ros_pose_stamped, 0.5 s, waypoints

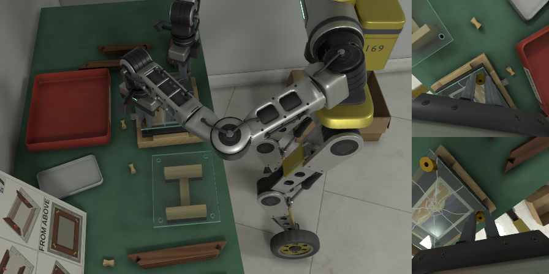R 422 -16 934, 0 0 -100, -35 -94 0, 19. L 523 175 934, 0 0 -100, 80 -60 0, 19. Base. Camera 359 919 1834, 0 -61 -80, -100 0 0
right_pose: {position: {x: 0.4221, y: -0.0165, z: 0.9342}, orientation: {x: -0.984, y: 0.179, z: -0.001, w: 0.000}}
right_gripper: {position: 0.0191}
left_pose: {position: {x: 0.5233, y: 0.1746, z: 0.9344}, orientation: {x: -0.894, y: -0.447, z: 0.001, w: 0.001}}
left_gripper: {position: 0.0191}
base: {forward: 0.0000, left: 0.0000, turn_left: 0.000}

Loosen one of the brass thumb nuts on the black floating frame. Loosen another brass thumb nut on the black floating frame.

right_pose: {position: {x: 0.4220, y: -0.0165, z: 0.9341}, orientation: {x: -0.937, y: -0.348, z: 0.000, w: 0.001}}
right_gripper: {position: 0.0341}
left_pose: {position: {x: 0.5232, y: 0.1747, z: 0.9343}, orientation: {x: -0.539, y: -0.842, z: 0.000, w: 0.001}}
left_gripper: {position: 0.0291}
